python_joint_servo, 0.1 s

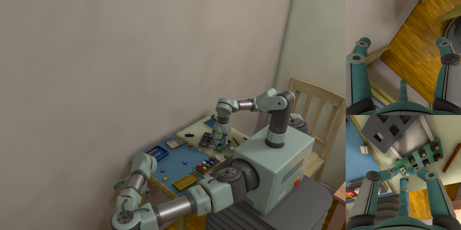R joints 67 52 -73 116 -142 116 -21, 436 -255 52, 0 0 -100, -73 -68 0, 21, tips 0 -18 147, 16 9 146, -16 9 146. L joints 71 73 -74 131 -148 107 -87, 419 368 105, 30 12 -95, -32 -92 -21, 142, tips 0 82 147, 71 -41 147, -71 -41 147. Torso joints 339. Base. Camera -406 955 1211, 58 -59 -56, -70 -72 2
right.servo_j([1.176, 0.901, -1.274, 2.016, -2.476, 2.031, -0.358])
right.gripper.move(0.021)
right.move_thumb(0.000, -0.018, 0.147)
right.move_index(0.016, 0.009, 0.146)
right.move_middle(-0.016, 0.009, 0.146)
left.servo_j([1.237, 1.274, -1.292, 2.290, -2.586, 1.868, -1.523])
left.gripper.move(0.142)
left.move_thumb(0.000, 0.082, 0.147)
left.move_index(0.071, -0.041, 0.147)
left.move_middle(-0.071, -0.041, 0.147)
torso.move(0.339)
base.move(0.000, 0.000, 0.000)

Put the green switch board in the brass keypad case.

right.servo_j([1.172, 0.900, -1.275, 2.015, -2.478, 2.028, -0.357])
right.gripper.move(0.019)
right.move_thumb(0.000, -0.017, 0.147)
right.move_index(0.015, 0.008, 0.146)
right.move_middle(-0.014, 0.008, 0.146)
